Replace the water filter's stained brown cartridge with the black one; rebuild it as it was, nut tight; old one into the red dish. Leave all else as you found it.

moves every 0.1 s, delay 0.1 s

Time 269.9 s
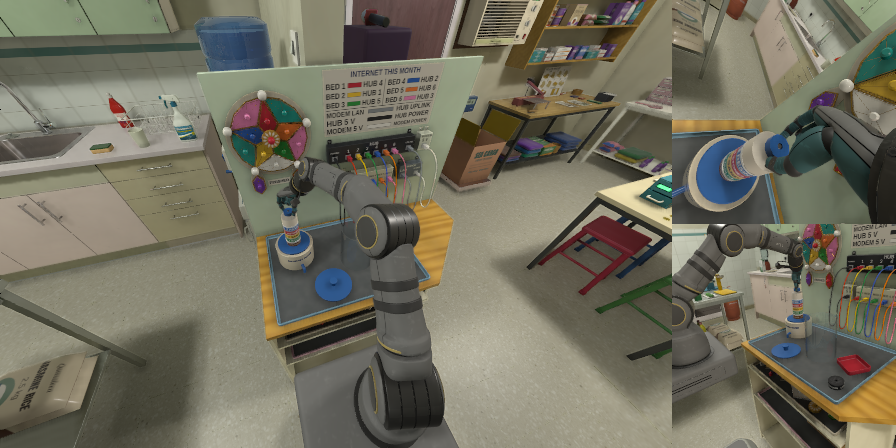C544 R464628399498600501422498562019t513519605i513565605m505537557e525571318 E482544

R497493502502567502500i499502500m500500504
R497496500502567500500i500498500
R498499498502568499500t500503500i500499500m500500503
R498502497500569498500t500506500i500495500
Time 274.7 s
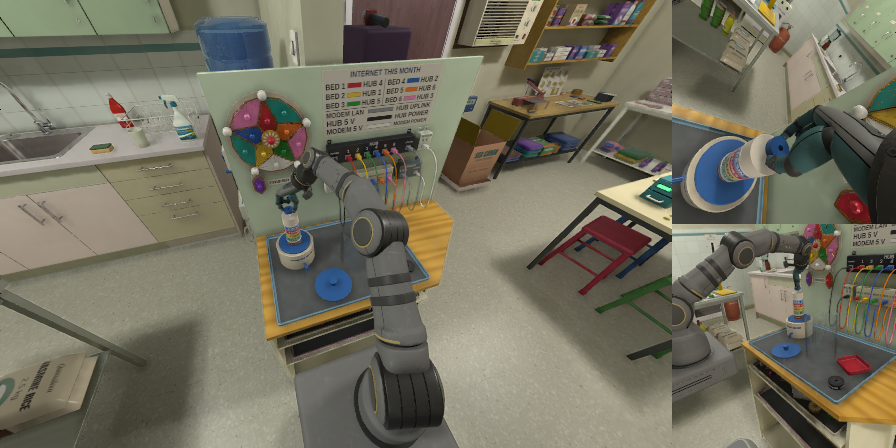C544 R464627399499600501401499517014t513522604i513560605m506536556e524580325 E482544

Rt501513497m500500498
R499501499499499500500
hold
Rm500501499
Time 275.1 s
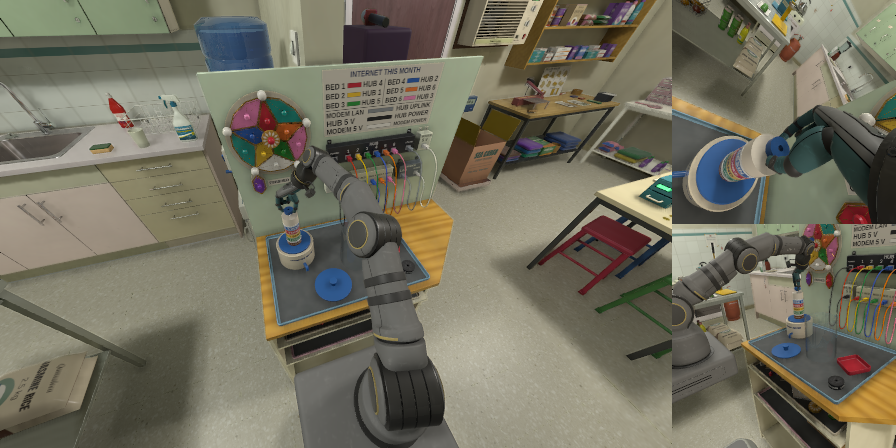C544 R464628399500600501401500511015t513521604i513560605m506536554e522584328 E482544

hold
hold
R499499499
R499498499
R499497499
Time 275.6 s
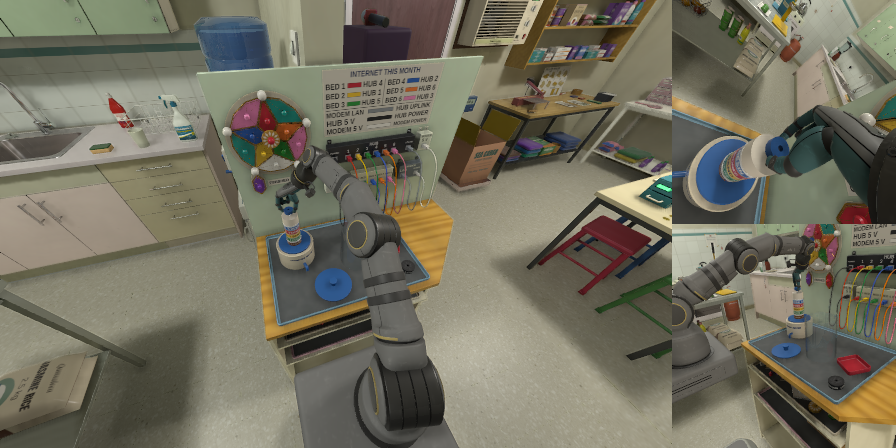C544 R464628399500600501401500510015t513521604i513560605m506537553e522585328 E482544

hold
hold
hold
R500487499
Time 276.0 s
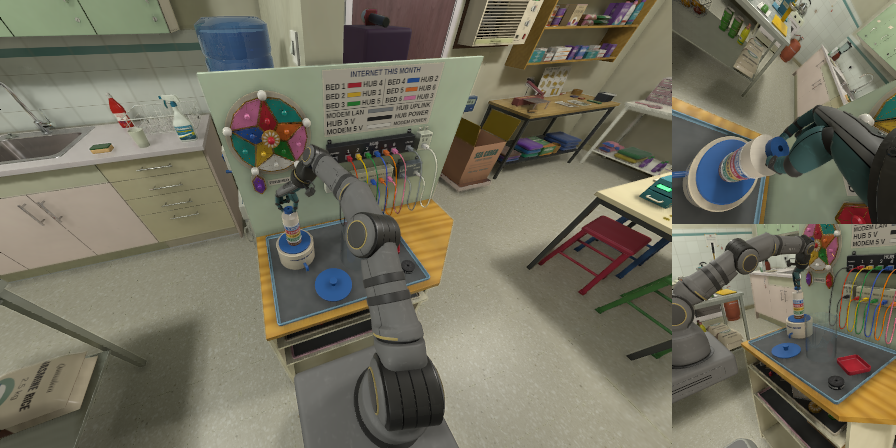C544 R464627399500600501401500510015t513521604i513560605m506537553e522585328 E482544

R499476498
R498473494500503500500t503514497
R498480489500506500500
R497495481500510500500
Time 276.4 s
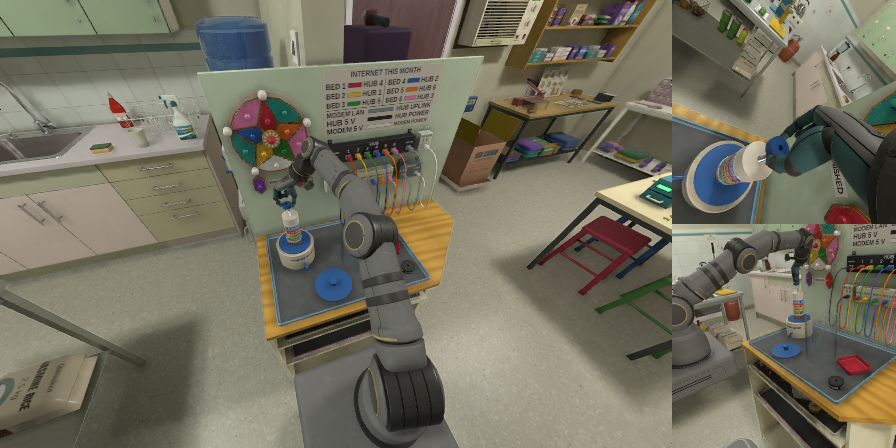C544 R464619397500600501401500513014t514523604i513561605m506537553e522581326 E482544

R496510473499514500500
R495523468499518500500
R494530468500520500500e513467469
R495532470500521500500
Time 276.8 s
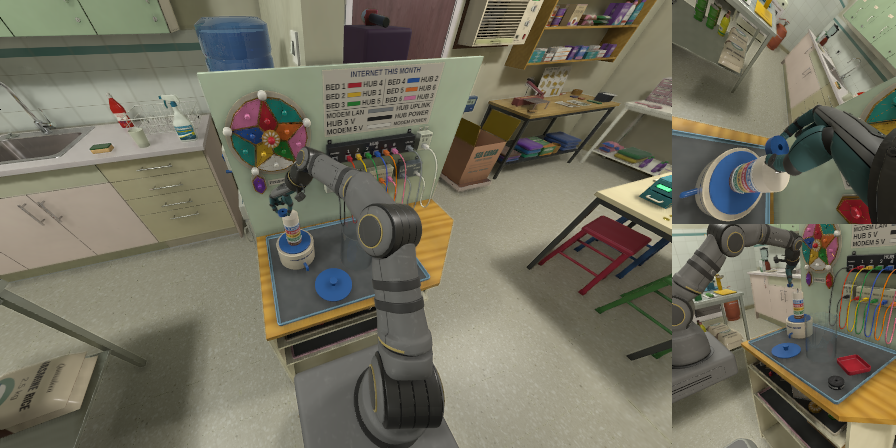C544 R462624389500600500404500529014t515523604i513561605m506537553e526571318 E482544

R496533472500522500500
R496532475500522500500
R496532476500522500500
R496532478500522500500t500512497
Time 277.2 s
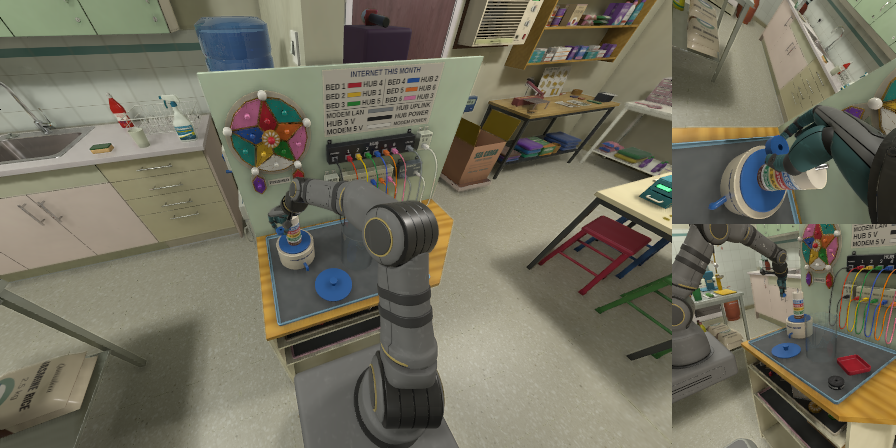C544 R460635380500600500416500553014t515523604i513561605m506537553e527563309 E482544

R496532479499522500500
R496532480500522500500
R496533480500522500500
R496534481500522500500
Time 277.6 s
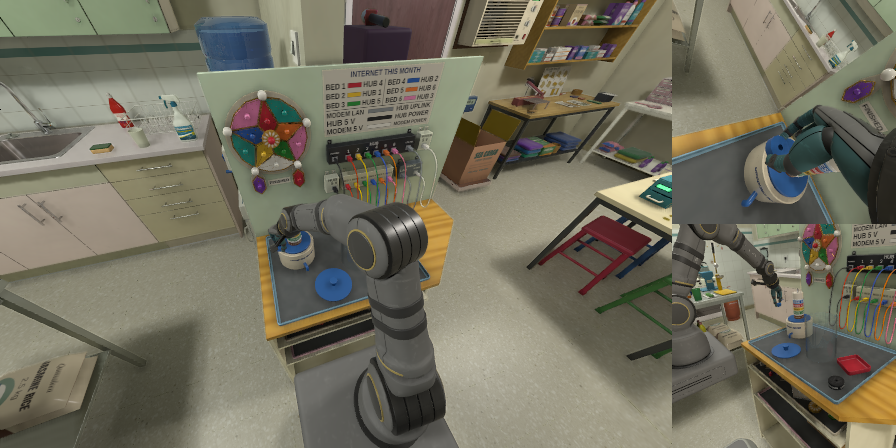C544 R458648371500600500435500576014t514523604i513561605m506537553e517559301 E482544

R497535481500522500500
R497537481500522500500
R497539482500522500500
R496544482500522500500
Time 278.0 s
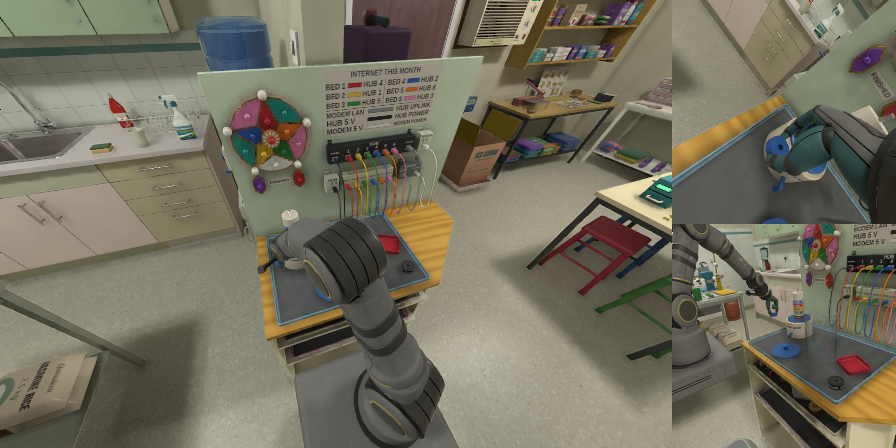C544 R457662365500600499458501591014t514523604i513561605m506537553e501562293 E482544

R496549484501521500500
R497551487501515500500
R499550491501508500500
R500540495
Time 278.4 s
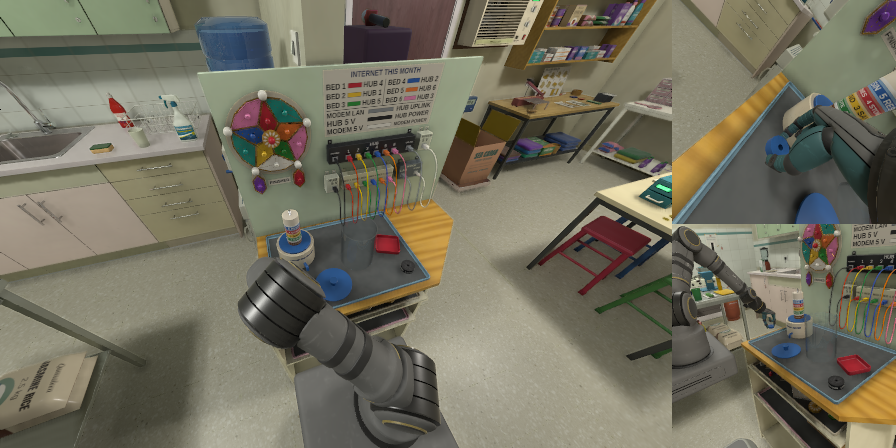C544 R455677360500600500476500597014t514523604i513561605m506537553e486571287 E482544

R500529498
R500517500
R501511500500500500500t501509498i501491499
R501506500t500503499i500497499
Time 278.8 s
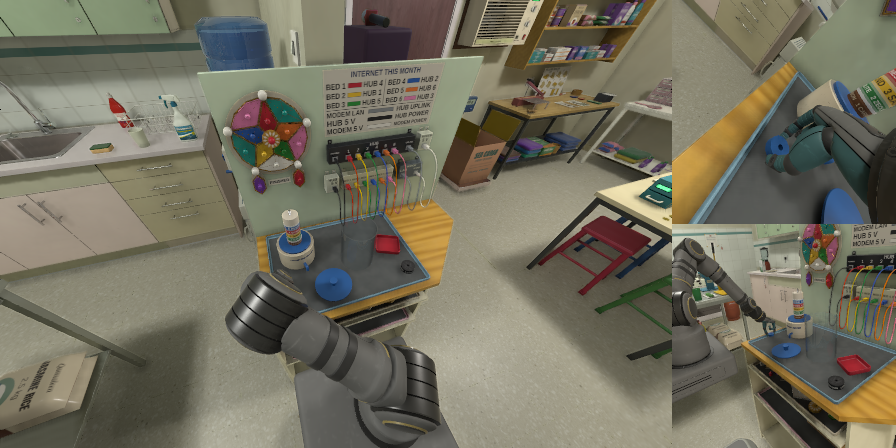C544 R455687359500600500477500597014t514523604i513561605m506537553e479579287 E482544

R501503500t500499500i500501500
Rt500499500i500501500
R501500501t500498500i500502500
Rt500498500i500502500
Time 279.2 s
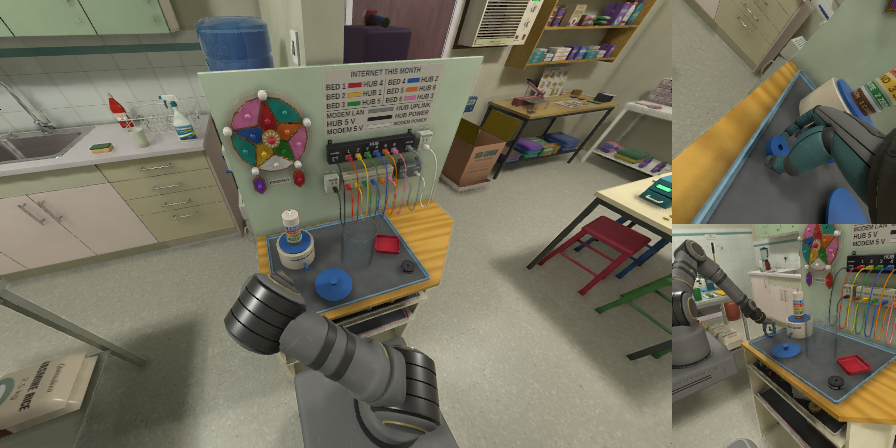C544 R455688359500600500477500597017t514521605i513563606m506537553e479580287 E482544

Rt500493500i500505500m500500501
Rt500492500i500504500m500499505
Rt499494500i500501500m500499506
R501498500t499496500m500499506
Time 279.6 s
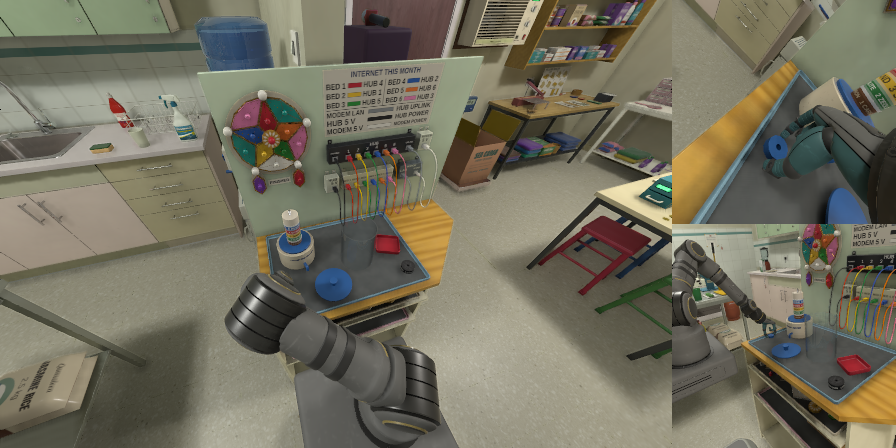C544 R455688359500600500477500597025t514514605i513568605m506537556e479580287 E482544

R501490500t499493500i500505500m500500504
R501479501500501501500t500488500i500511500m500500503
R502464503501506504500t500487500i500513500
R504453505501512507500
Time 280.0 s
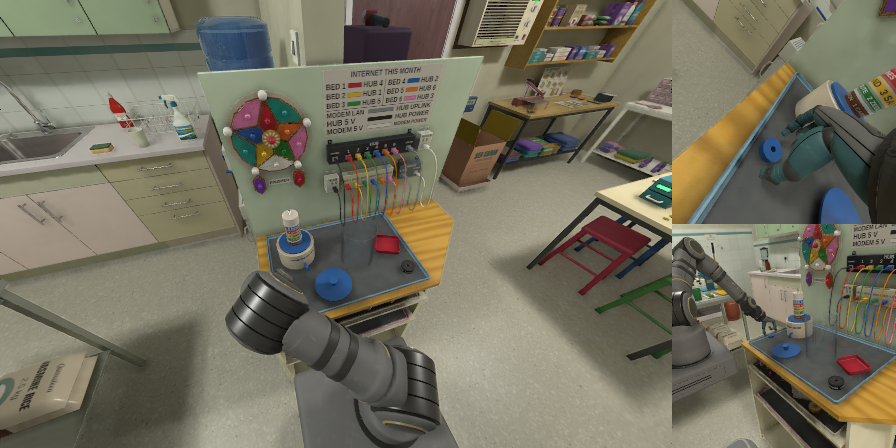C544 R455684359499600500478499597038t513505605i513575606m506536561e480578287 E482544

R507449508502516509500
R509450510502518510500
R510455513503519511500t500499500
R510459514503519511500
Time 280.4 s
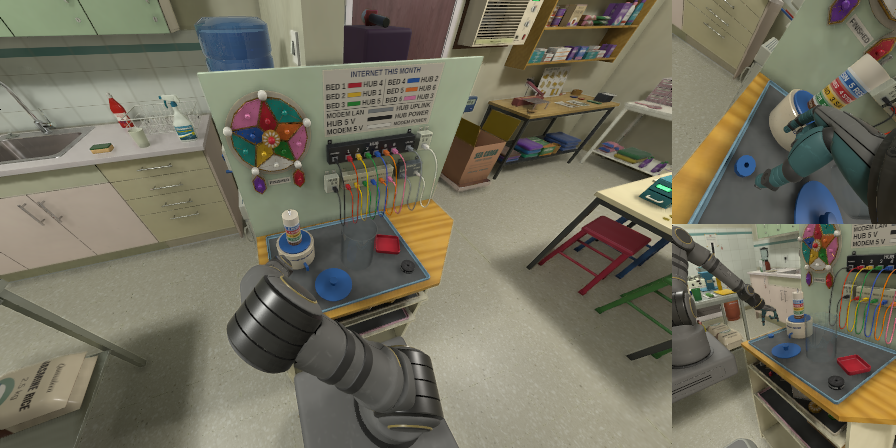C544 R457667362489599504496495600048t513498605i513581606m506536562e485570280 E482544

R510462515503519511500
R510464516502519511500
R511465517502519511500
R511466518503519511500
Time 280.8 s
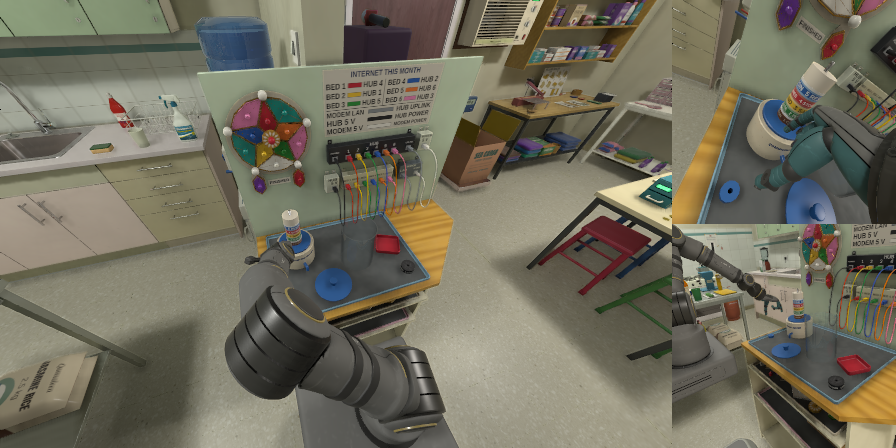C544 R461652368476596512523493597049t513498605i513581606m506536562e488566273 E482544

R511466519503518511500
R511466520503519511500
R512466522503519511500
R512465524503519511500
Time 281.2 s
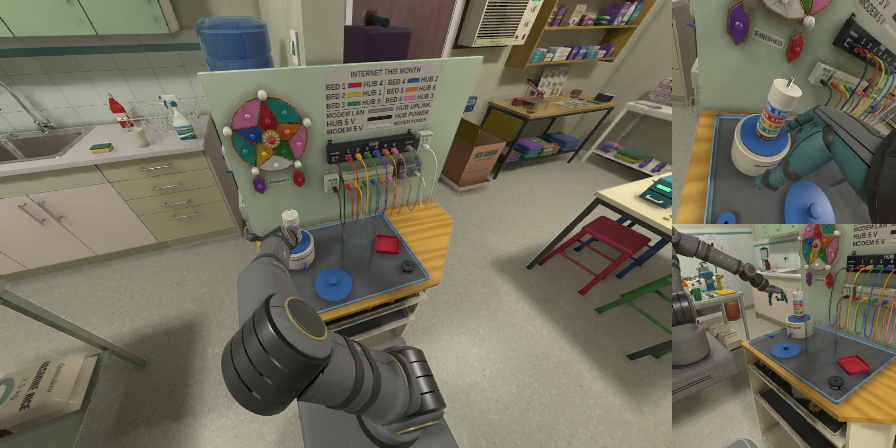C544 R464641374468592521543494590049t513498605i513581606m506536562e488566271 E482544

R513464528503519511500
R514464533503518511500
R512468537502514509500
R509476537502510506500
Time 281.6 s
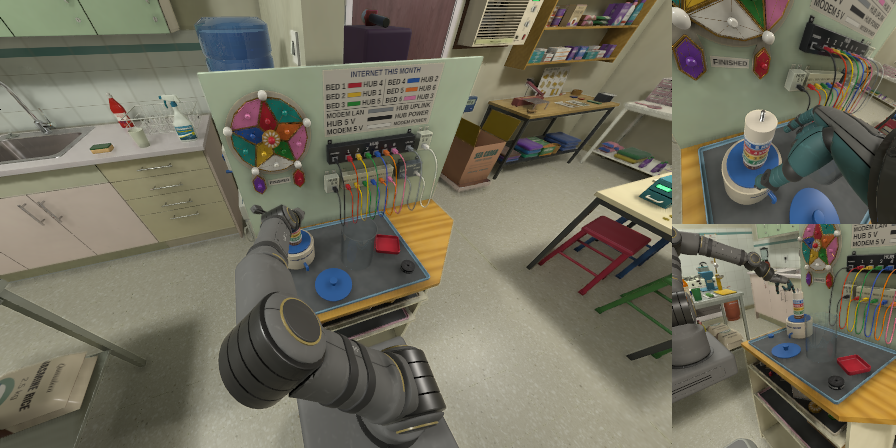C544 R468628384462587532563498578049t513498605i513581606m506536562e486568273 E482544

R504490531501505503500
R499501523
R498506513
hold
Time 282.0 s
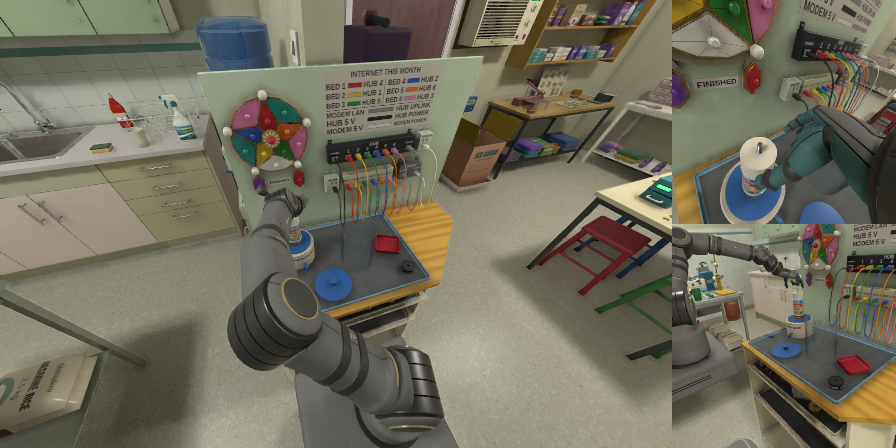C544 R469625394461585536568500574049t513498605i513581606m506536562e485570280 E482544

hold
hold
R497507504
R494514507
R492519510
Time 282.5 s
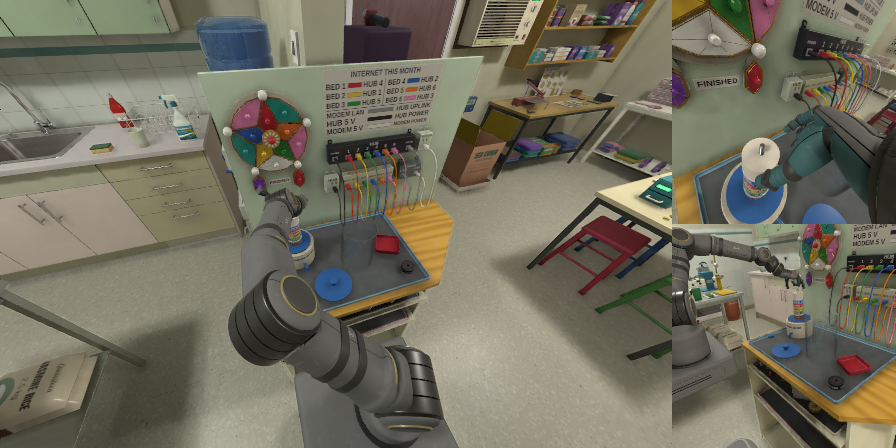C544 R468626395461585536567500574049t513498605i513581606m506536562e484571282 E482544

R493518509t500502500i500498500
R495515507t500504500i500496500
R496512505t500504500
R497507504t500504500i500496500
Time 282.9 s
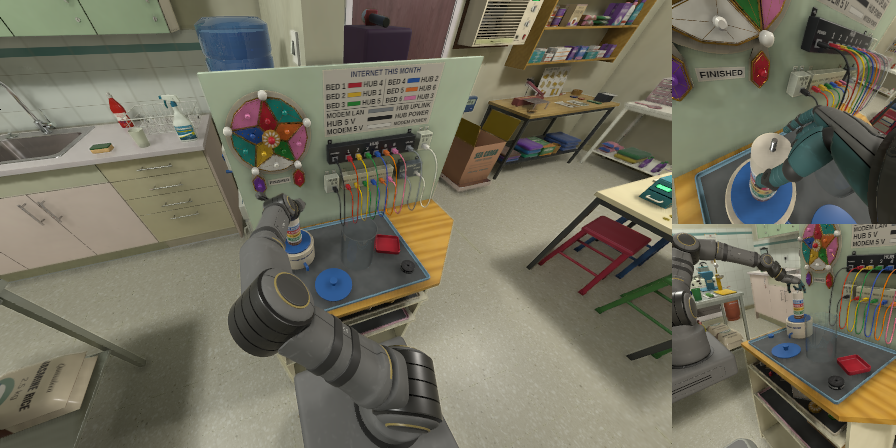C544 R466632398461585536567500574045t513500605i513579606m506536562e482575286 E482544

R499503502t500504500i500496500
Rt500504500
Ri500496500
Rt500503500i500496500
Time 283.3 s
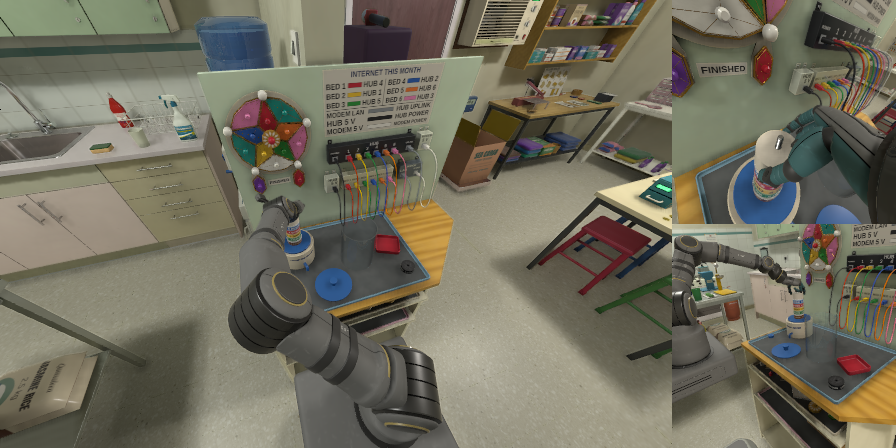C544 R465634399461585536567500574035t513506605i513572606m506536562e481576287 E482544

Rt500503500
Rt500503500i500501500
Rt500501500i500498500
Rt500504500i500494500m500500499
Rt500508500i500489500m500500497
Rt501509499i501489499
Rt501511499i501489499m500500497
Rm500500497
R501497500
R501487500m500500497
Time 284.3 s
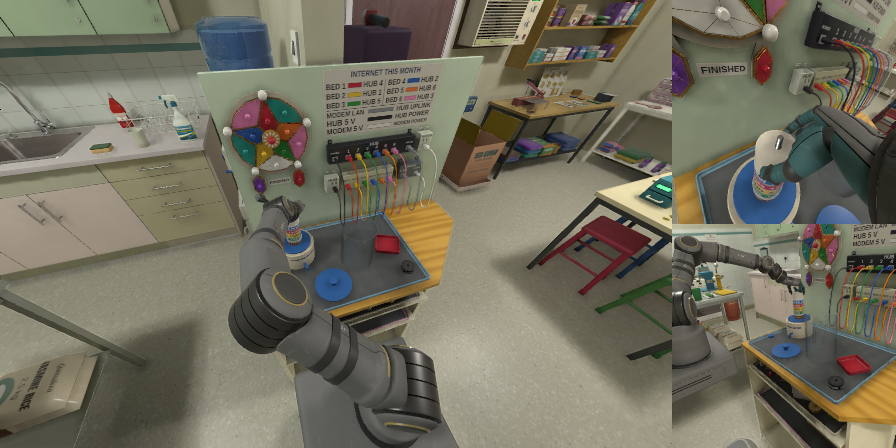C544 R465634399461585536567500574033t513508604i513570605m506536557e481576287 E482544

R501474501
R501459500
R501452499m500501498
R502457494500501500500
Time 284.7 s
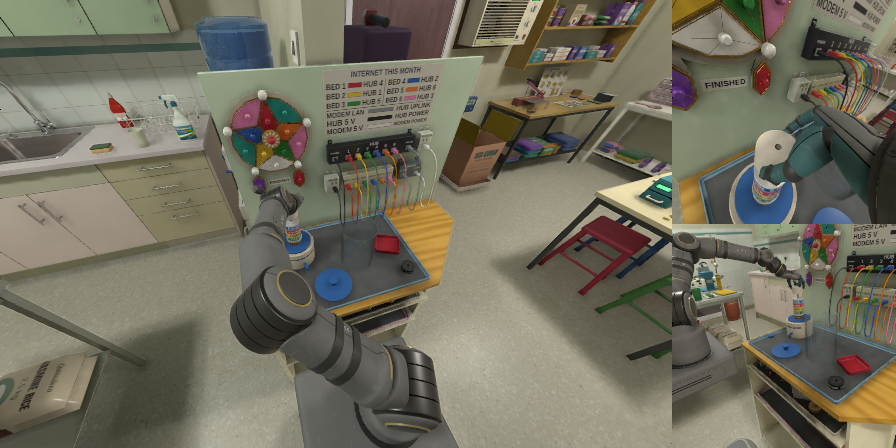C544 R465625399461585536567500574033t513508604i513570605m506536555e483574286 E482544

R503469487
R503488474500502500500
R504504462500502500500
R505520452500503500500
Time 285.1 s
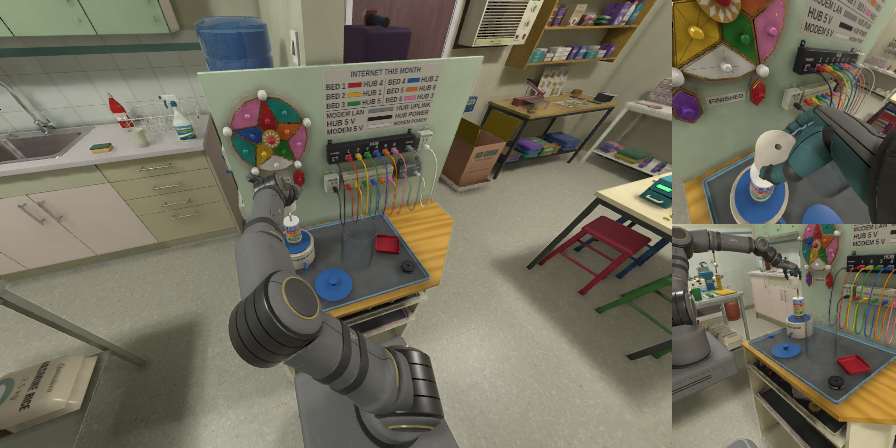C544 R465616393461585537569500573034t513508604i513570605m506537554e485570281 E482544

R506530449500503500500
R506538450499504500500
R505543453499504500500
R505547457499505500500
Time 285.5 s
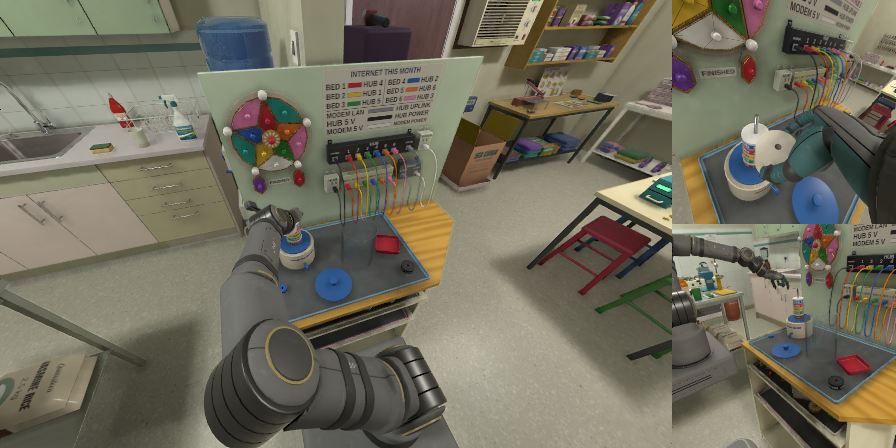C544 R467626376463585538571500570034t513508604i513570605m506537554e485570265 E482544

R505549460500505500500
R505551463500505500500
R504553466500504500500
R504556470499504500500
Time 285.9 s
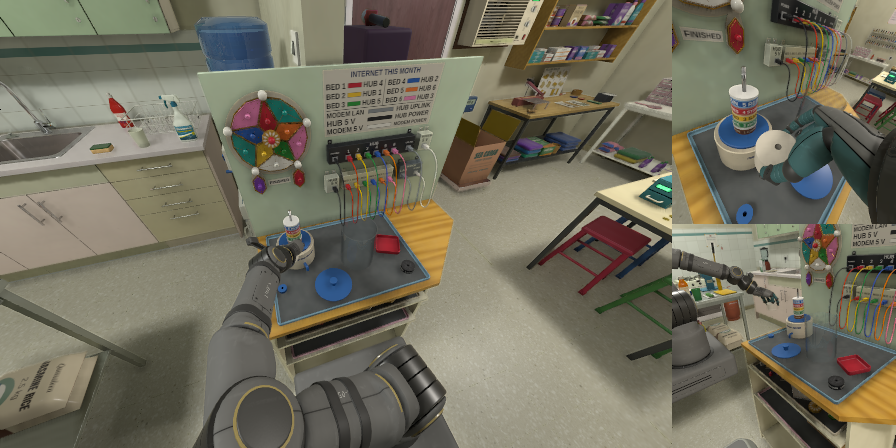C544 R468646360465584541575500566034t513508604i513570605m506537554e481579251 E482544

R503558475499504500500
R503559479
R503560483499503500500
R502558488
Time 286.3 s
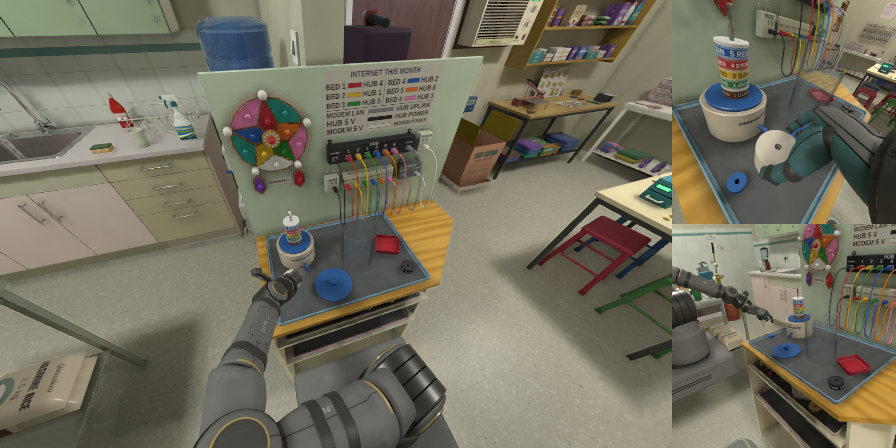C544 R468667352466584542578500563034t513508604i513570605m506537554e476590247 E482544

R501554493
R501541498500500500500
R501528500
R501515500
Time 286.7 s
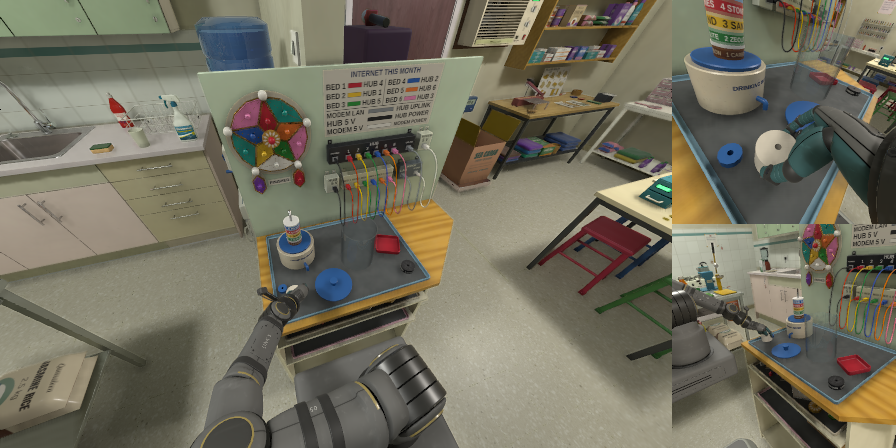C544 R469682350467584542579500562034t513508604i513570605m506537554e472598249 E482544

R501509500t500508500i501492500m500500499
R501505500t500503500i500497500m500500499
R501503501t500499500i500501500m500500501
Rt500499500i500501500m500500501
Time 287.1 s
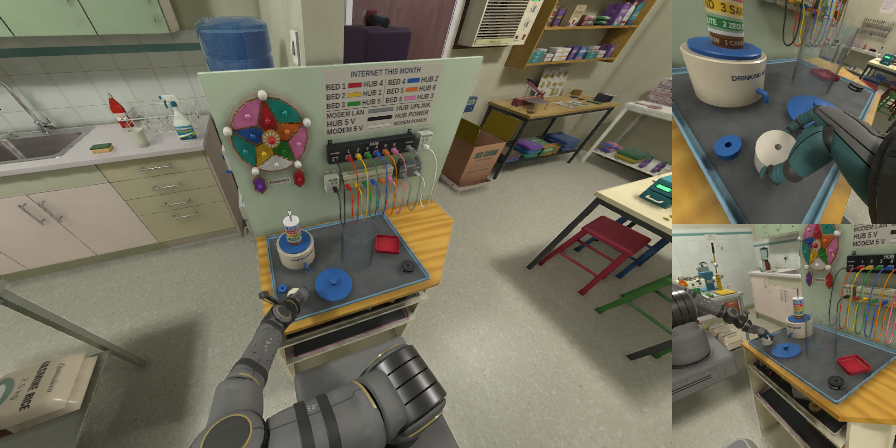C544 R469686350467584542579500562035t513507605i513571606m506537553e471601249 E482544

Rt500498500i500502500
Rt500498500i500502500
Rt501495500i500505500m500500501
Ri500505500m500499504
Rt500497500m500500505
R501499500t500497500i500503500m500500505
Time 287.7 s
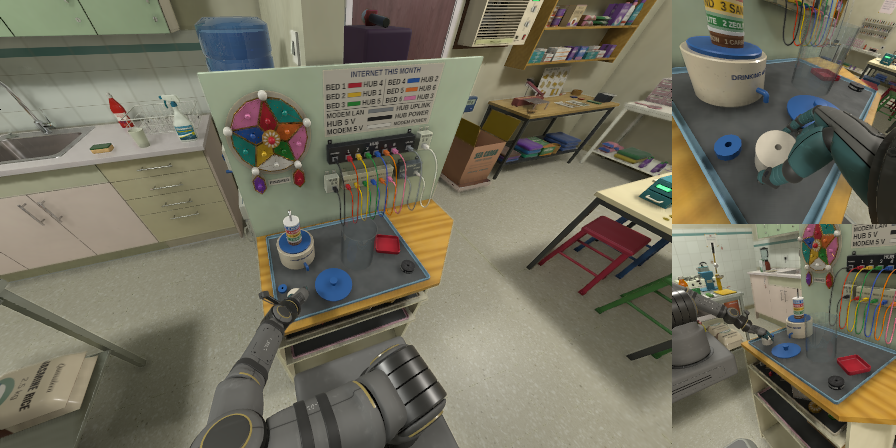C544 R469686350467585542579500562043t513502605i513577606m506537556e471602250 E482544

R502495498t500496500i500504500m500500505
R504491496t500497500
R507485494
R508480493
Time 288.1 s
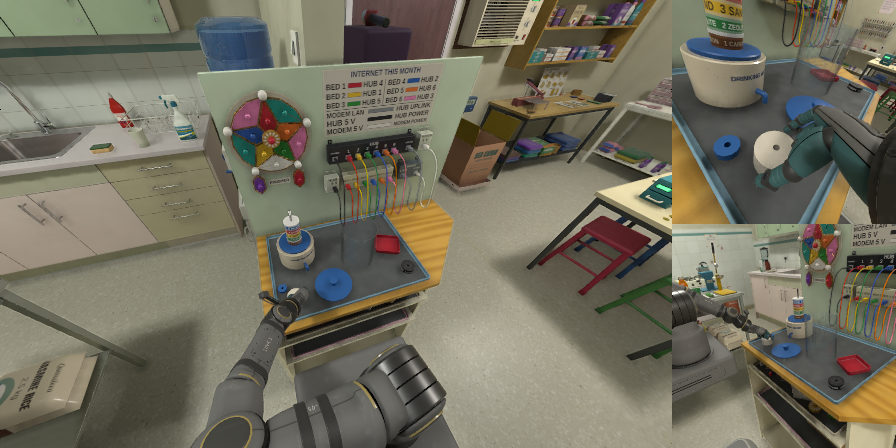C544 R469685349467585542579500562048t513498604i513581606m506537561e471600249 E482544

R509471496500499500500
R510463501
R509455512500498500500
R507451523500497500500
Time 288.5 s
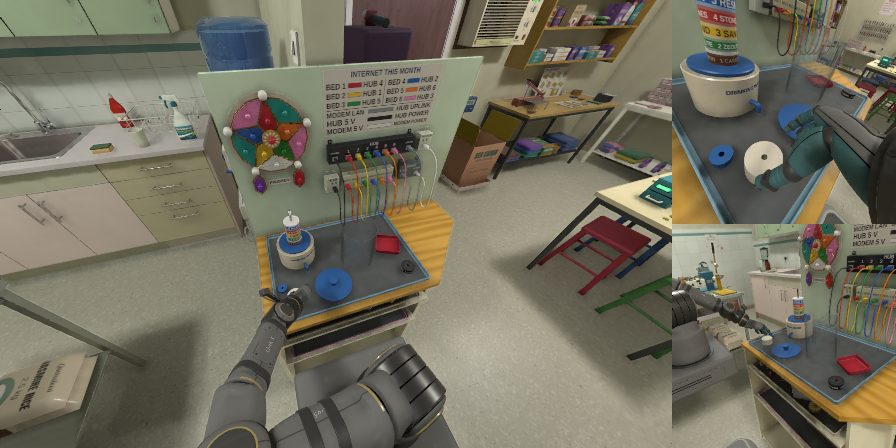C544 R472673348466585542578500563049t513497604i513581606m506537562e476590246 E482544

R505450532500496500500
R504452538500495500500
R502454541500495500500
R500455543500495500500
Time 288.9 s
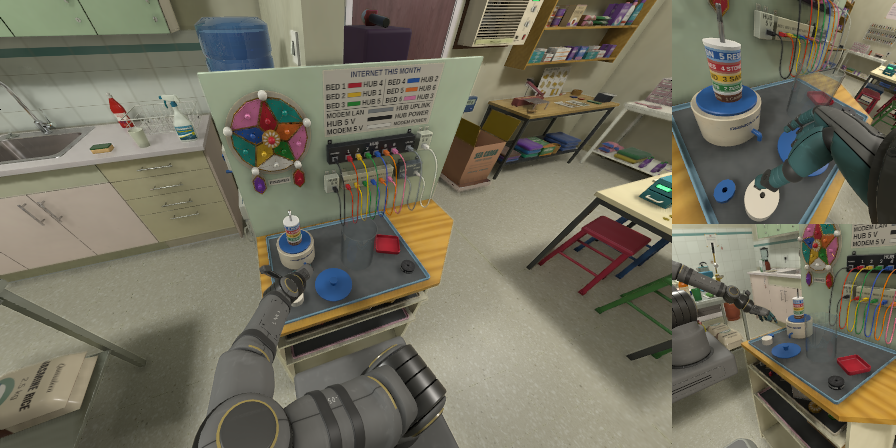C544 R474658357465585540575500566049t513497604i513581606m506537562e479580252 E482544

R499457544500495500500
R498458546501495500500
R497461548501496500500
R495465550501496500500
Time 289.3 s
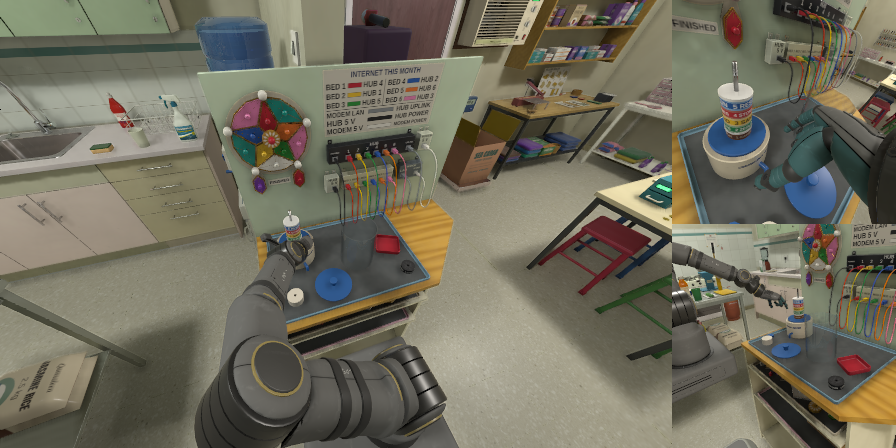C544 R473641374463585537570500571049t513497604i513581606m506537562e484570267 E482544

R493472550
R491480548500498501500
R490493538
R490503526500499501500
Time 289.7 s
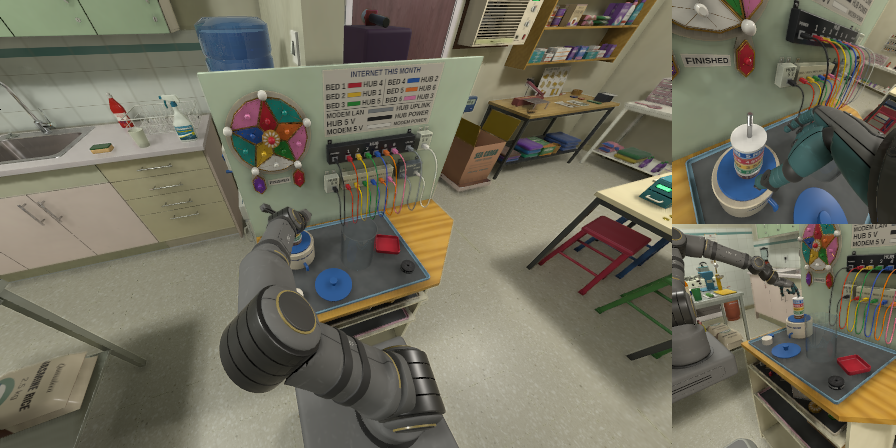C544 R471632391461585536568500573049t513497604i513581606m506537562e485571281 E482544

R493506513
hold
hold
hold
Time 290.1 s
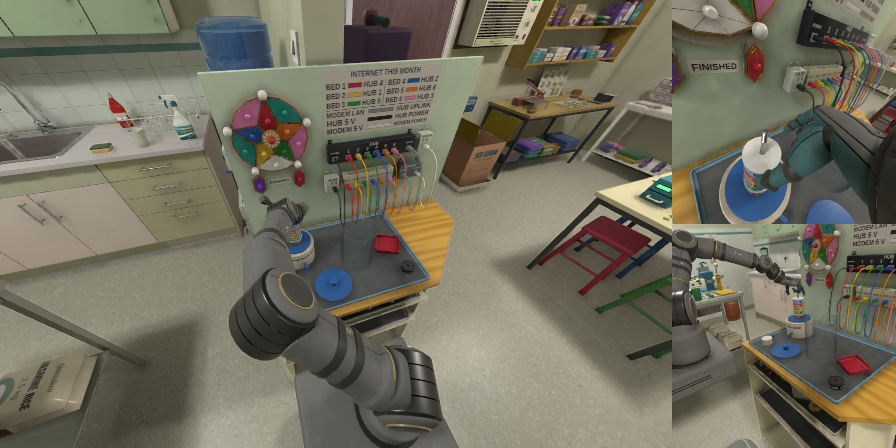C544 R468634396461585536568500574049t513497604i513581606m506537562e484572284 E482544

R498507504
R495513507
R493517509
R493516508t500503500i500498500
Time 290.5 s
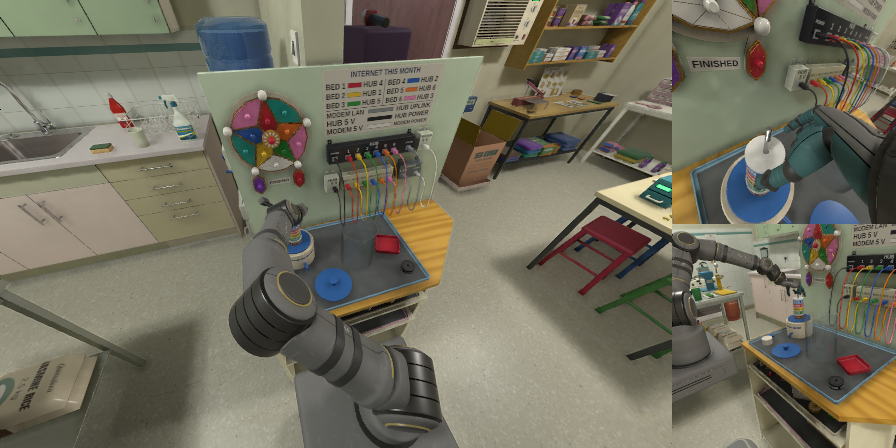C544 R467637397461585536568500574049t513497604i513581606m506537562e482575286 E482544

R494514506t500505500i500496500
R495511505t500505500
R497507503t500504500i500496500
Rt500504500i500496500
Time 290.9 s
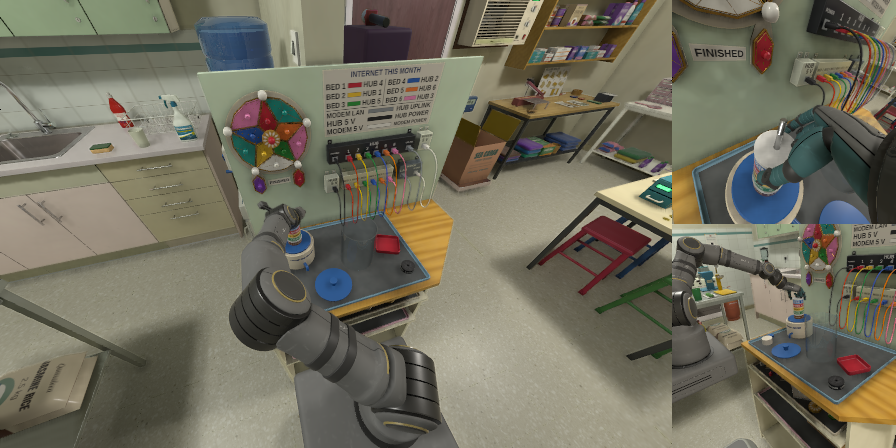C544 R465641399461585536568500573042t513503605i513577606m506537562e480578288 E482544

Rt500504500
Rt500504500i500496500
Rt500503500
Rt500503500i500496500
Rt500499500i500501500
Rt500502500i500497500
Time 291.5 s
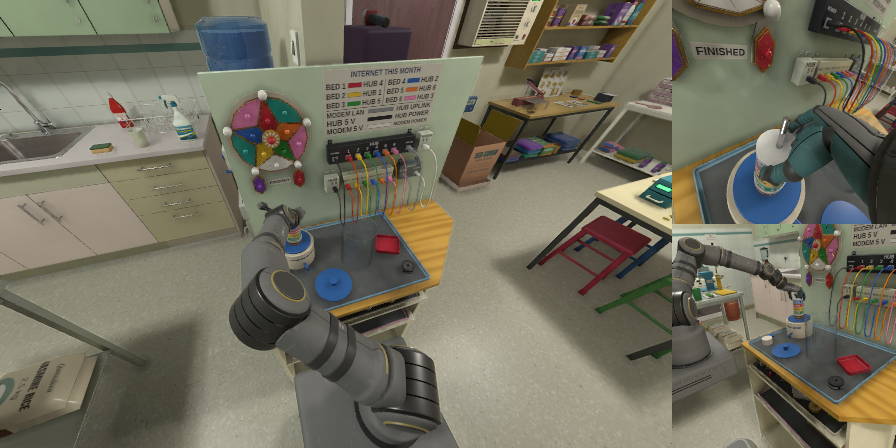C544 R465642399461585536568500574035t513507605i513572606m506537562e480578288 E482544

Rt500507500i500493500m500500498
Rt501511499i501489499m500500497
hold
Rt500512499i501488499m500500497
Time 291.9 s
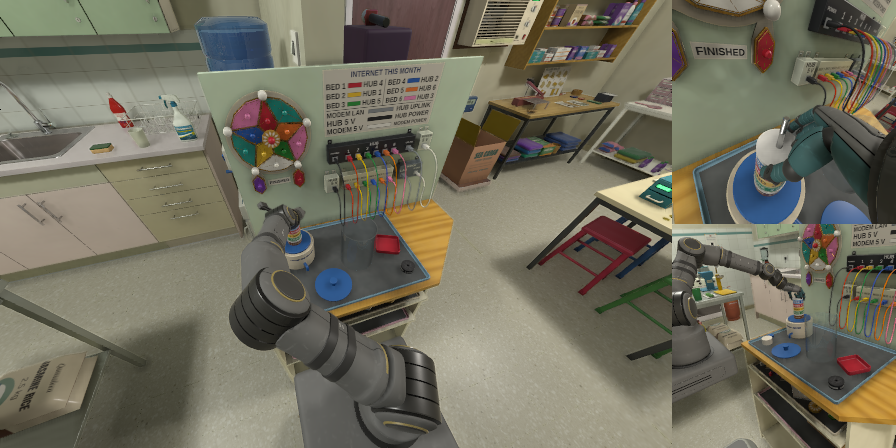C544 R465642399461585536568500574032t513509604i513570605m506537560e480578288 E482544

hold
R501498500m500500497
R501490500
R501479500
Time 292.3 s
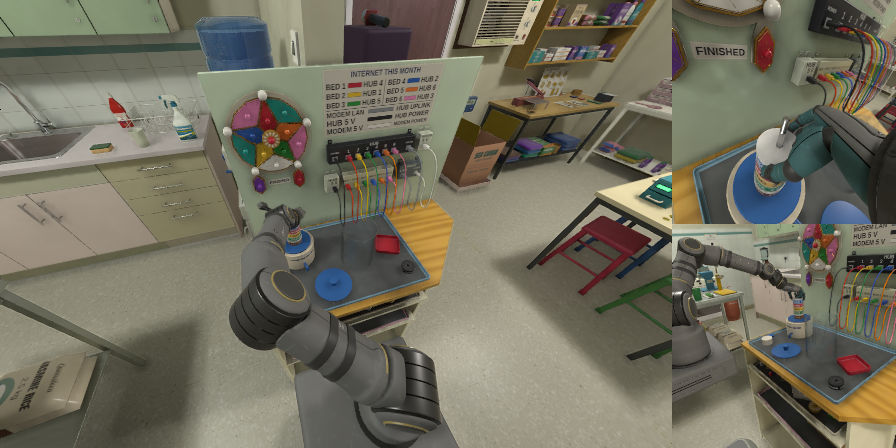C544 R465641399461585536568500574032t513509604i513570605m506537557e480578288 E482544

R501465500t501511499m500500498
R501456500
R501452500
R502453500m500501498
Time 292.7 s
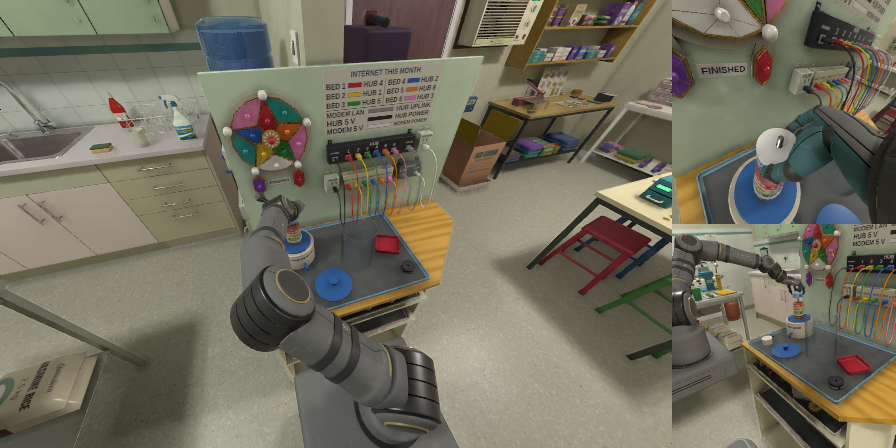C544 R465630399461585536568500574032t513509604i513570605m506537555e483573286 E482544

R502463495
R502475487500501500500
R503494474
R504510461500503500500
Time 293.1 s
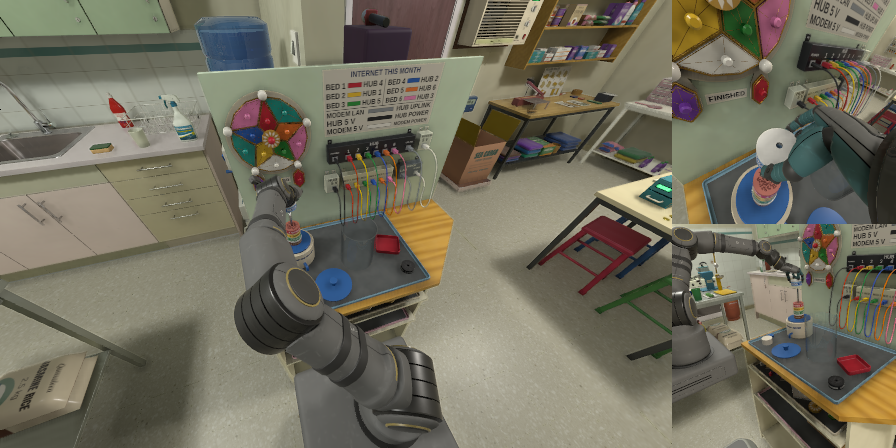C544 R465618396461585536568500573032t513509604i513570605m506538553e486569282 E482544

R505527453500503500500
R505536450500504500500
R505543451500504499500
R505546453500505499500
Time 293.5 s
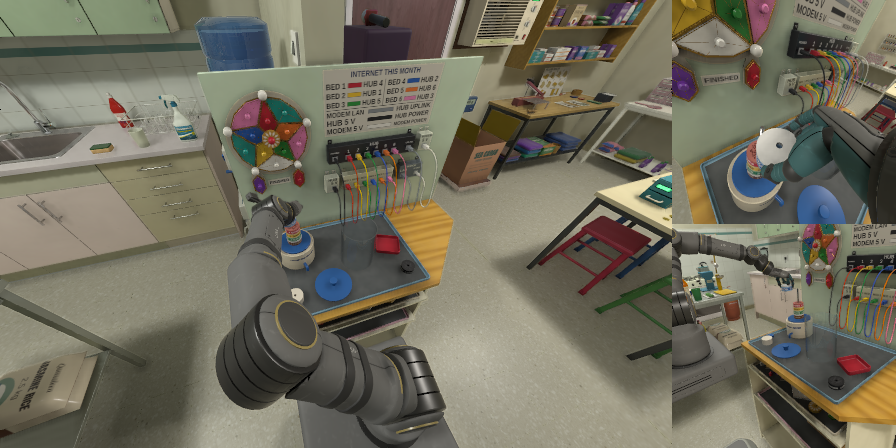C544 R466625383462584538570500571032t513509604i513570605m506538553e485569270 E482544

R505549455500505499500
R505550458499505500500
R505553461499505500500
R505554464499505500500
